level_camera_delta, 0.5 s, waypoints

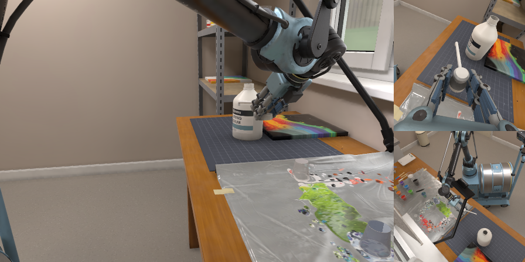R 191 175 757, -23 68 70, 94 -2 33, 40. Camera 353, -1 30 95, 100 2 0

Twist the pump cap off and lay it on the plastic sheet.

R494594315486504498490
